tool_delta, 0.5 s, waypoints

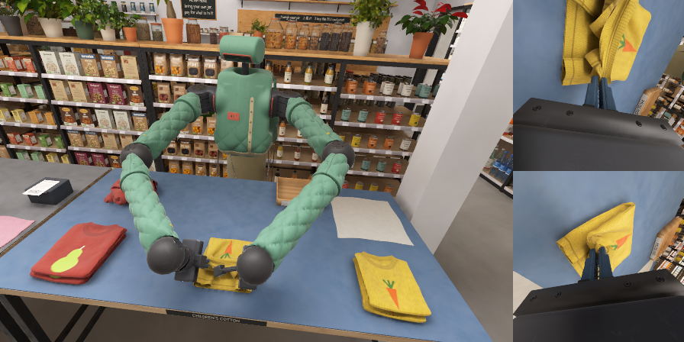R -135 644 531, 31 78 55, 7 -59 80, 4. L -3 644 517, -11 80 59, 7 -59 80, 4. Base. Camera 711, 2 49 87, 100 -5 0

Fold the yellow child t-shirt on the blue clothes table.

R505479520493500502496 L496479519494500499502 B500500500
